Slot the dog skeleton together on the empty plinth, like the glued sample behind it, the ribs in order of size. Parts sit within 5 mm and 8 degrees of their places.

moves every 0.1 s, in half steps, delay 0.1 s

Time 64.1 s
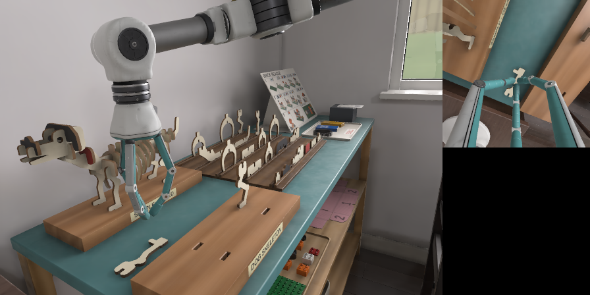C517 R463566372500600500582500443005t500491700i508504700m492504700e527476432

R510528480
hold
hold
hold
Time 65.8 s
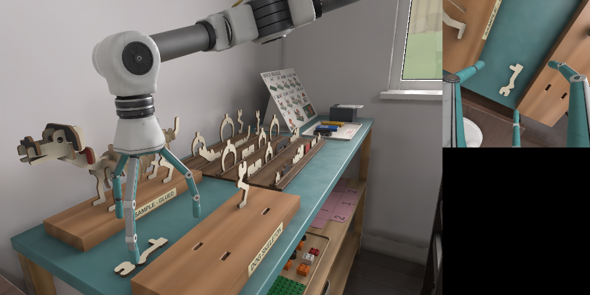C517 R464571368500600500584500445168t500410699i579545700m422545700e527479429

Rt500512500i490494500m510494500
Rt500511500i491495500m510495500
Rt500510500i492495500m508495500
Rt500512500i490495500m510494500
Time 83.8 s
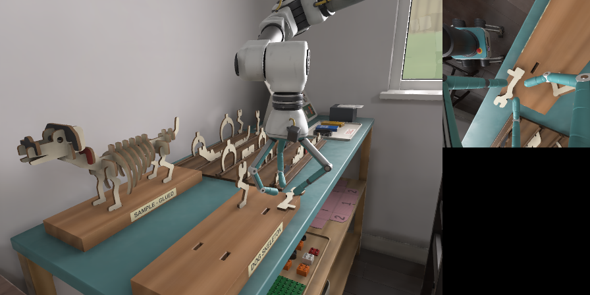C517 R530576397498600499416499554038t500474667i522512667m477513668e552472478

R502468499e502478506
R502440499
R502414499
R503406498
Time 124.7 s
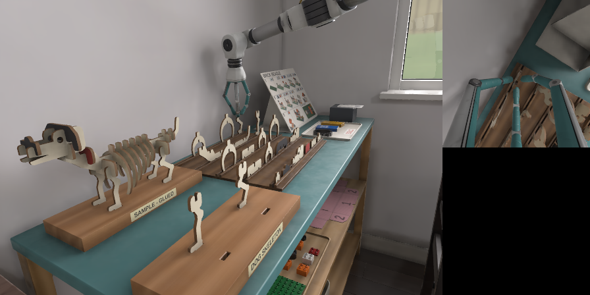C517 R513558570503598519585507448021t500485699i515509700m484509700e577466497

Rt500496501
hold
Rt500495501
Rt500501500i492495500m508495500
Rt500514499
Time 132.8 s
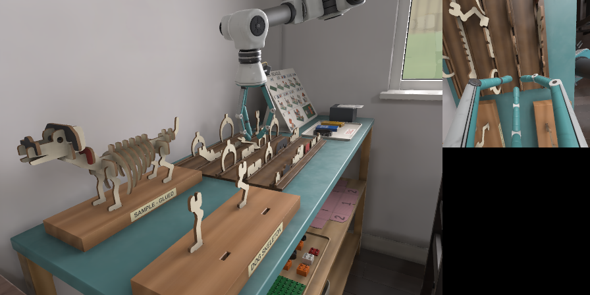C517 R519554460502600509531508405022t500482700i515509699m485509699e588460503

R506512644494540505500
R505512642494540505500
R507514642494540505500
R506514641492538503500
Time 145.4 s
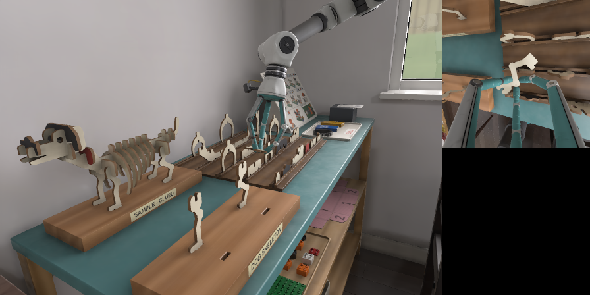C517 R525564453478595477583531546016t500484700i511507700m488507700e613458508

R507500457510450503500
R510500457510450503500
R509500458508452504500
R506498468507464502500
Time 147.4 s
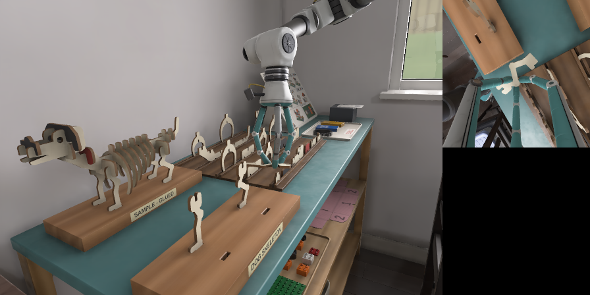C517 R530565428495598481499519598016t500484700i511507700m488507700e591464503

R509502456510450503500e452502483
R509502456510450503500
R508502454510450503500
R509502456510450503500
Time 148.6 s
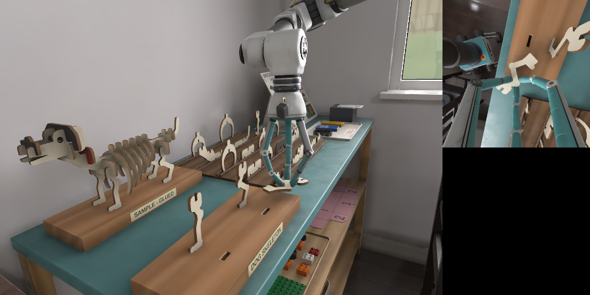C517 R534570409500600493432505573016t500484700i511507700m488507700e567468492

hold
hold
hold
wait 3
R502500499
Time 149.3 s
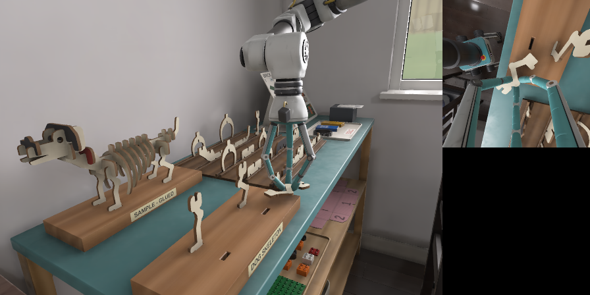C517 R534571408500600493432505573016t500484700i511507700m488507700e566470490

hold
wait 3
R503504500501498502500
R505508504501496502500
R505512504
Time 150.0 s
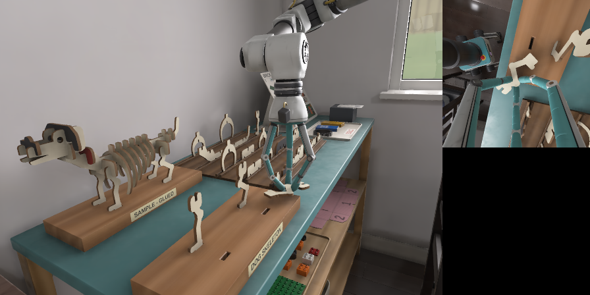C517 R534572408500600493432505573016t500484700i511507700m488507700e566470490

R504512502
R502512499
hold
R502504499
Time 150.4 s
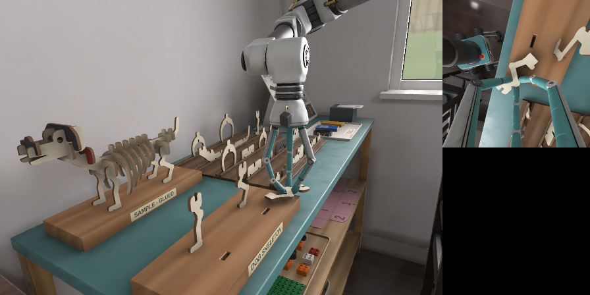C517 R534574409499600493431504572016t500484700i511507700m488507700e566471491

hold
Rt500500499m502499499
Ri496498499
Rm504498499
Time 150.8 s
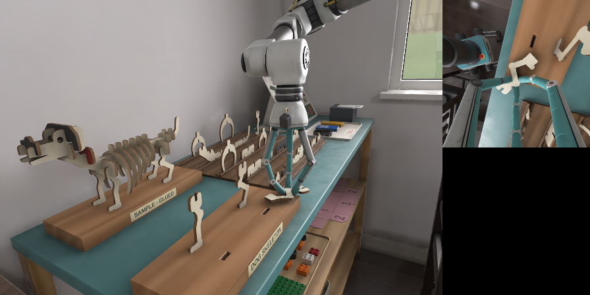C517 R534574409499600493431504572016t500484700i511506700m487507700e566471490

Rm506497499
Rt500498499i503502500m498502499
Ri502502499
Rt500497499i502502499
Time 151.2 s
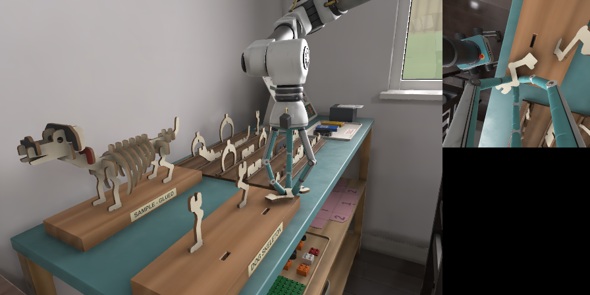C517 R534574409499600493431504572017t500483699i511506700m487507700e566471491

Rt500496501i503502500m495502501
Rt500497501i505502501m495502501
hold
Ri505502501m499501500
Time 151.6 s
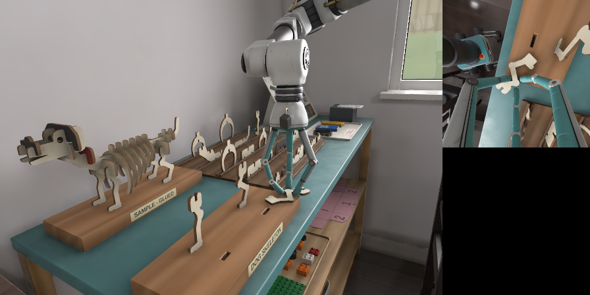C517 R534575409499600493431504572027t500478699i515509699m482510700e566471490

Ri505503501
hold
Ri502502500
Ri501501500
Ri499500500
Ri497500500
Ri496499500
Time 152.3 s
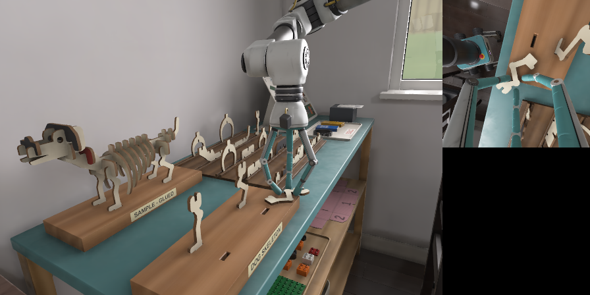C517 R534574409499600493431504572031t500478699i519510700m481511700e566471490

Ri496499500
Ri497498500
R502494496i499499500
R502486496i502499500
R500468497i503500500
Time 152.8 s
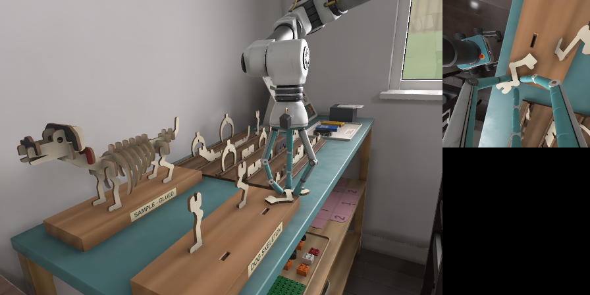C517 R534574409499600493431504572028t500478699i514509700m481511700e566471490

R502454499i502501500
R502458499
hold
hold
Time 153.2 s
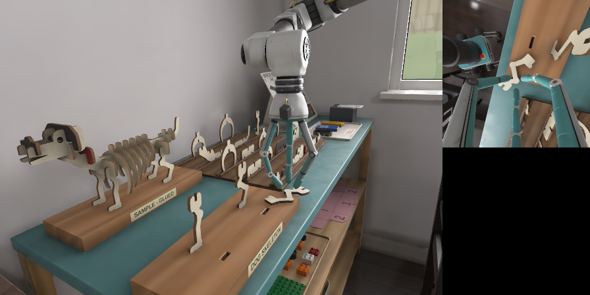C517 R534569409499600493431504572029t500478699i517509700m481511700e567469491

hold
hold
R500490497500514500500t500503500i498499500m503499500e502490503
R500482497502530499500t500504499i494497498m505497498
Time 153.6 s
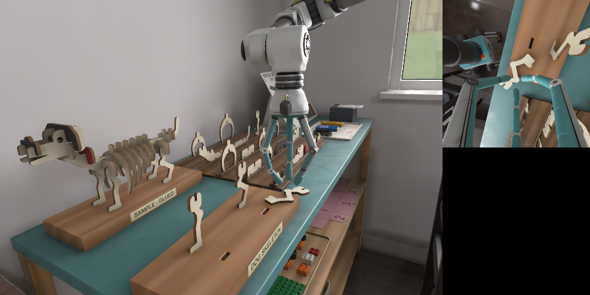C517 R534568409499600493431504572029t500478699i517509700m481511700e567468492

R502476496502542499500t500514496i481489493m518489494
R503474498502548499500t500501499i498499499m502499499
R503474498502548499500t500508498i492495497m510494497
R503474498502548499500t500494503i511506504m492505504
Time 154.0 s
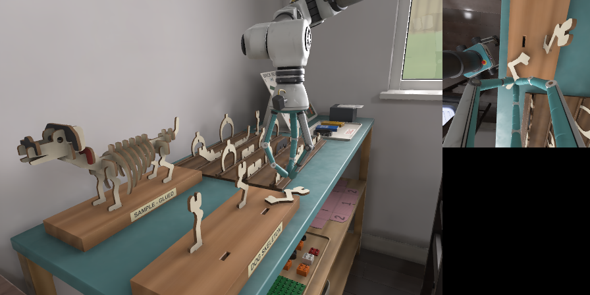C517 R534565409498600494448504585009t500486697i507504697m491505697e567467492

R502474496503548498500m494504503
R502474496503550498500t500494502
R502474496503550498500
R503474498502548499500
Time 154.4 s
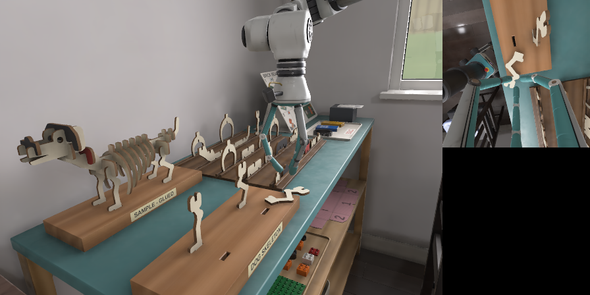C517 R534561409498600496473504596022t500482700i515508700m486509700e566466492

R502474499502548499500
R500472497502548499500
R500474497502548499500
R502474496502548499500
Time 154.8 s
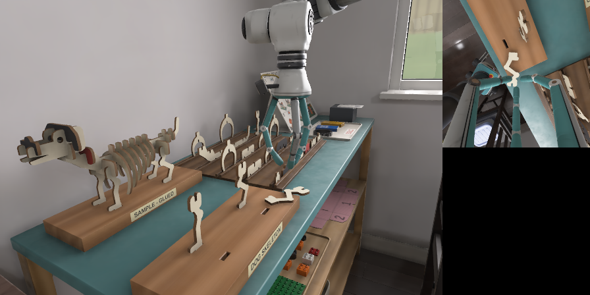C517 R534557409498600497499503600022t500482699i515508700m485509700e566466492

R502474496500550497500e502486503
R503474498500550497500e503490500
R502474499503548498500e500486503
R500474497503548498500e500496500
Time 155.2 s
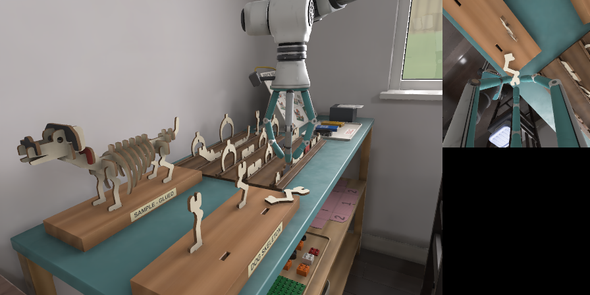C517 R534553409499600498526502596022t500482699i515508700m485509700e566464491

R502474496502548499500e502492503
R502472496502548499500
R502472496502548499500
R502474499502546499500
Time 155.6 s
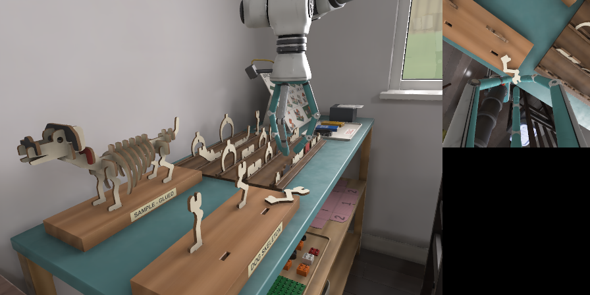C517 R534549409499600499550501586022t500482699i515508700m485509700e565463491

R502482499502534499500
R503490498502520499500
hold
hold
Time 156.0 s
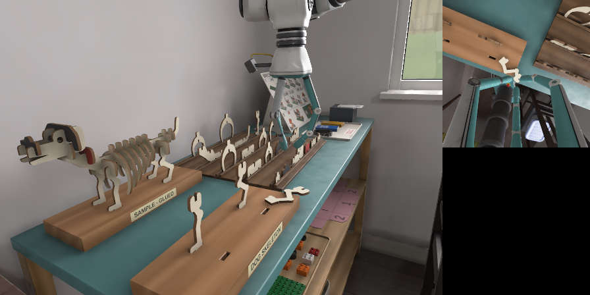C517 R534547409500600500565500576022t500482699i515508700m485509700e565463491

hold
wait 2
Re508494504
R500500497
Re507482502
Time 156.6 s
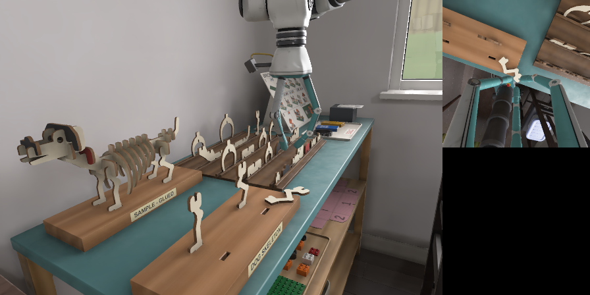C517 R534547409500600500566500576022t500482699i515508700m485509700e564463491

Re507476502
Re506470501
Re506470501
R503498498e506470501
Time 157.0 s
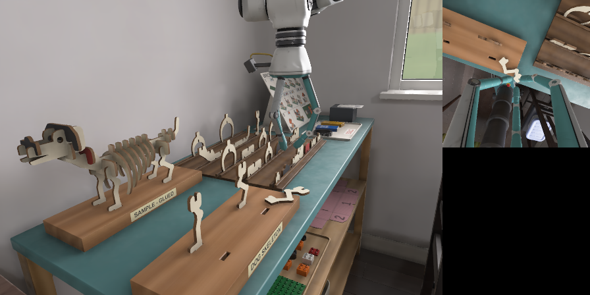C517 R534547409500600500565500576022t500482699i515508700m485509700e564459490

Re506472501
Re507476502
hold
hold
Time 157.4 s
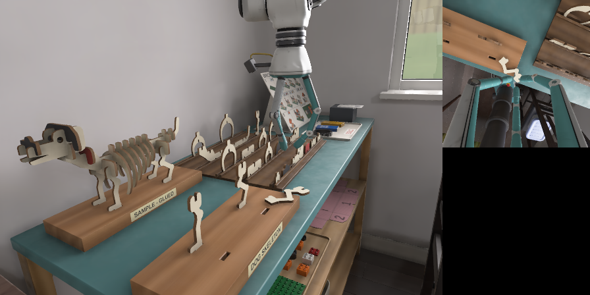C517 R534547409500600500565500576022t500482699i515508700m485509700e564455489

hold
hold
R507496500498488501500
R510498503496476501500
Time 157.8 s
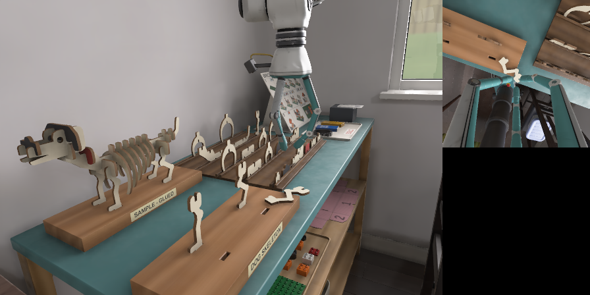C517 R534547409500600500565500576022t500482699i515508700m485509700e564454489

R514500505494466502500
R515500506491462502500
R516500505491460502500
R516500505492460503500
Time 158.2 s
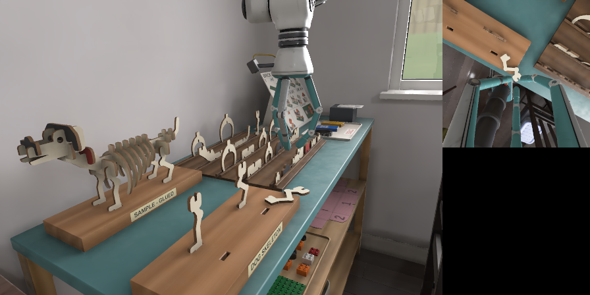C517 R536547410499600497551503586022t500482699i515508700m485509700e567454491

R515502504492460503500
R515502506492462503500
R514502505491462502500e533490517
R515500506491460502500e534486519
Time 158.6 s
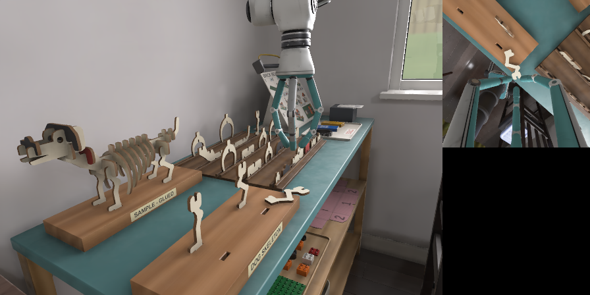C517 R538548411499600492531508595022t500482699i515508700m485509700e572453494

R514500505492460503500
R515502506492460503500
R515502504492462503500
R516502505491460502500
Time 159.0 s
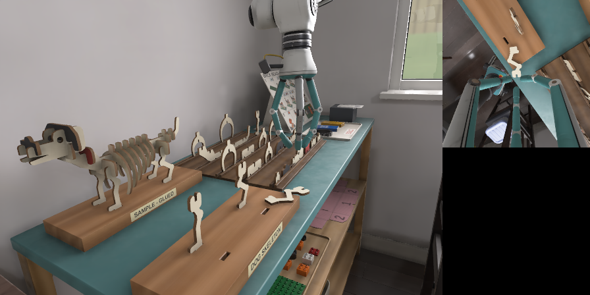C517 R540548412500599488510512599022t500482699i515508700m485509700e576452497

R514500505491460502500
R515502506491462502500
R515508506483474500500
R514514509473486498500
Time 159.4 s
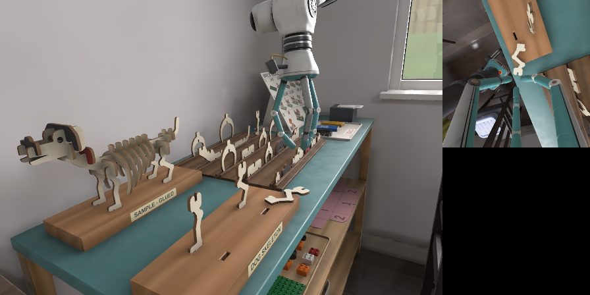C517 R542549412503598483488517598022t500482699i515508700m485509700e580451499

R517518512465494497500
R517520512461498495500
R515522514459500496500
R512522513459500496500
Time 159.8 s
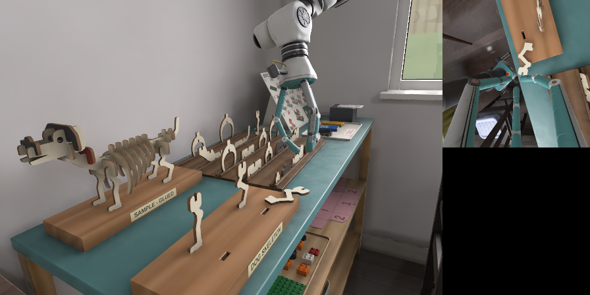C517 R545551413507594465485535592022t500482699i515508700m485509700e590451503

R512524513459502496500
R512524513459502496500
R514524512459502496500
R515526514459500496500
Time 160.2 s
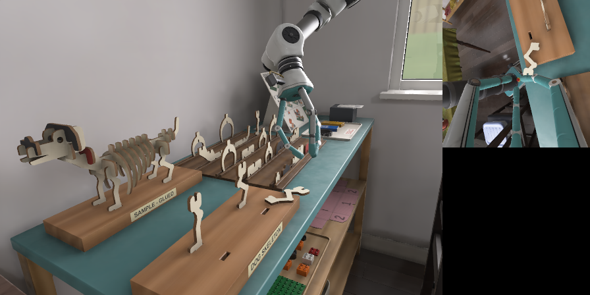C517 R547555414510583445487555582022t500482699i515508700m485509700e599452505

R515526514460500497500
R514526512462500496500
R516526511461500495500
R514524509462502496500
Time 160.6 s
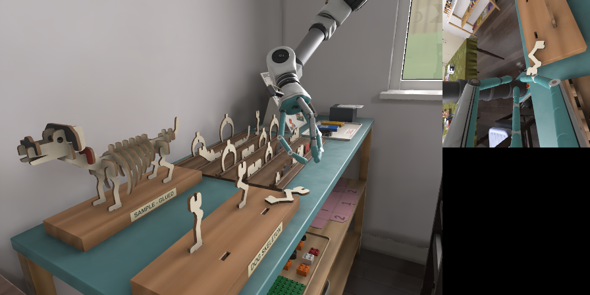C517 R550558415512569429489572568022t500482699i515508700m485509700e602455505

R512520506467514500500
R510514503475526504500
R510512500484534505500
R512510499488538507500
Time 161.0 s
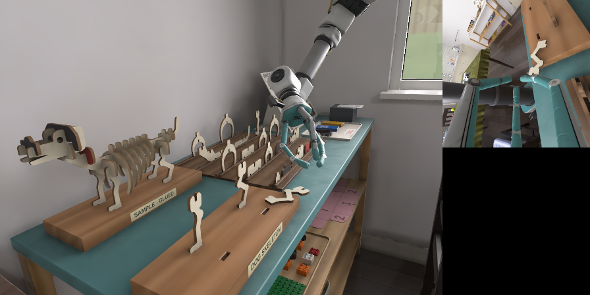C517 R551561416507555417495583555022t500482699i515508700m485509700e604459505

R510510500489540506500
R510510500489540506500
R510510500489540506500
R509510498491540504500
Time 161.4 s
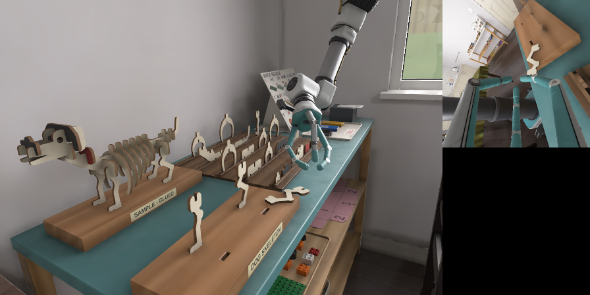C517 R551562416488549414503587550022t500482699i515508700m485509700e611457506

R509508498492532503500
R506506498495522504500
R504504499497516502500
R503502498498512501500
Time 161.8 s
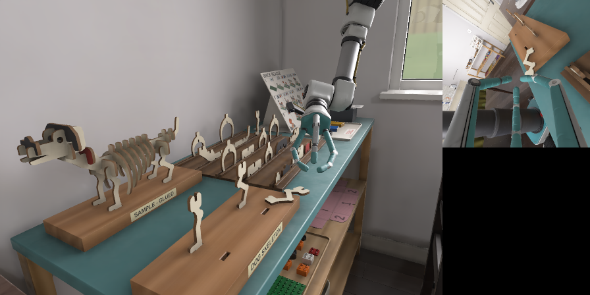C517 R551563416473545415509589545022t500482699i515508700m485509700e615456506

R504502495498510501500
R504500492498508501500e516510498
R502500493497508502500e526512498
R503500498498510501500e535516496
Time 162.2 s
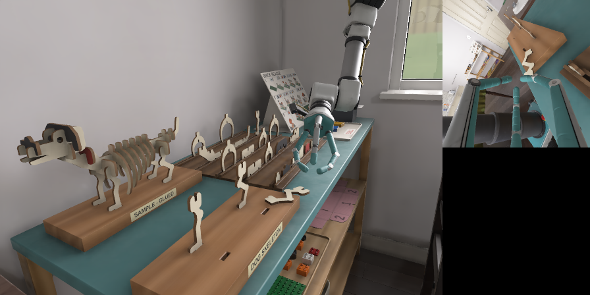C517 R551564415468544416511590543022t500482699i515508700m485509700e616456506

R503502498497512502500e539518495
R505502496496512501500e547526492
R506502498496514501500e556526491
R506502501497514502500e559528488
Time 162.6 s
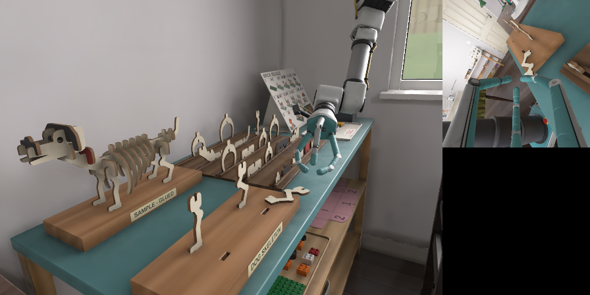C517 R551564415463542417513591540022t500482699i515508700m485509700e622460505

R504502502497516502500e556524488
R504502502497516502500e556526485
R506504498494524502500e578540474
R508508497491530504500
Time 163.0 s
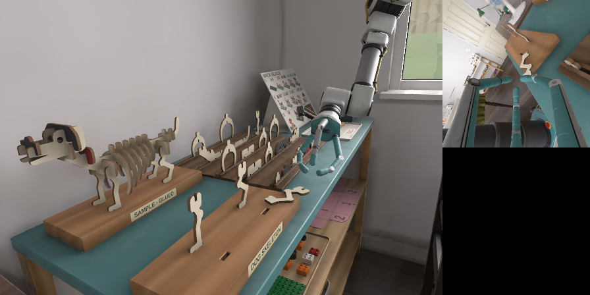C517 R551565416456540420515592537022t500482699i515508700m485509700e630464504

R509510496489536506500
R508508497489540506500
R508510497489542506500
R508510497489542506500
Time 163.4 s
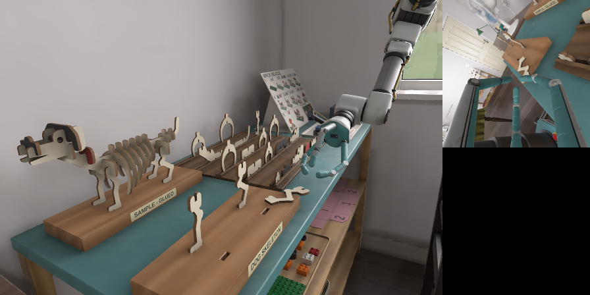C517 R551566416440534428519594528022t500482699i515508700m485509700e647473497

R508510497489540506500
R505514494491538504500
R493532488492528503500e570572400
R481548482e532576416
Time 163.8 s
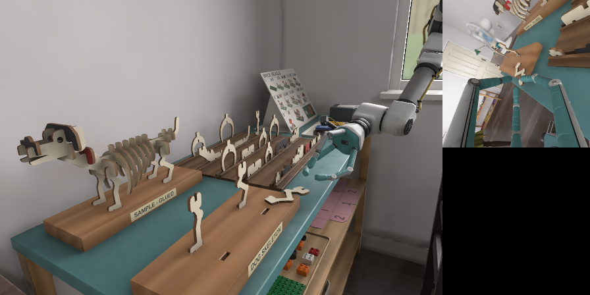C517 R551568416425529440522596518022t500482699i515508700m485509700e667484482

R476548481e504566442
R478536484e492546466
R484520489
hold
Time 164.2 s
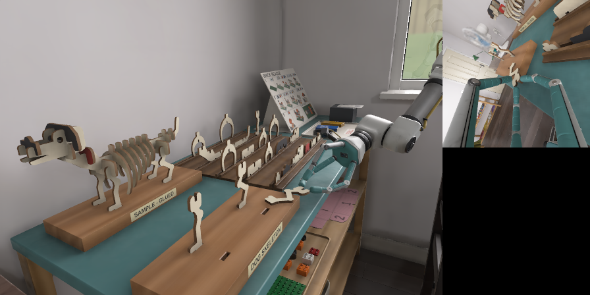C517 R547575414422527444522596516022t500482699i515508700m485509700e671495470

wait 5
R499500498
hold
hold
hold
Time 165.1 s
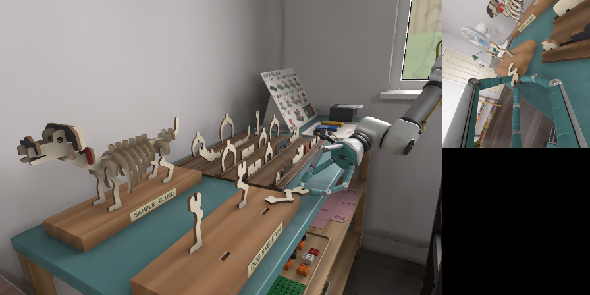C517 R547575413422527443522596516022t500482699i515508700m485509700e670496469

R491502492
R482506483502502499500
R477508480e491524482
R476508481e491524482
